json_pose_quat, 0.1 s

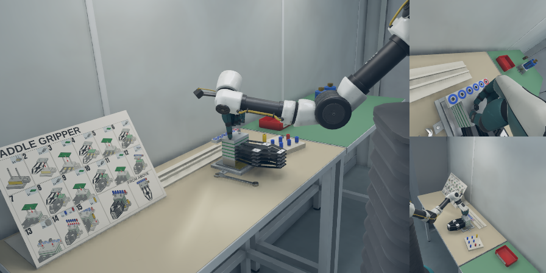R 548 -339 981, 0 0 -100, 4 -100 0, 6, tips 15 33 124, 16 62 126, 7 45 62, -10 43 56, -22 42 51. Base. Camera 383 853 1394, 20 -92 -33, -98 -19 -7
{"arm": {"position": [0.548, -0.339, 0.981], "rotation": [0.000, 1.000, 0.021, 0.000], "gripper": 0.006, "thumb": [0.015, 0.033, 0.124], "index": [0.016, 0.062, 0.126], "middle": [0.007, 0.045, 0.062], "ring": [-0.010, 0.043, 0.056], "little": [-0.022, 0.042, 0.051]}, "base": [0.000, 0.000, 0.000]}

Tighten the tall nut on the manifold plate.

{"arm": {"position": [0.548, -0.339, 0.980], "rotation": [-0.001, 0.960, 0.279, -0.002], "gripper": 0.009, "thumb": [0.015, 0.031, 0.124], "index": [0.016, 0.063, 0.125], "little": [-0.022, 0.042, 0.052]}}
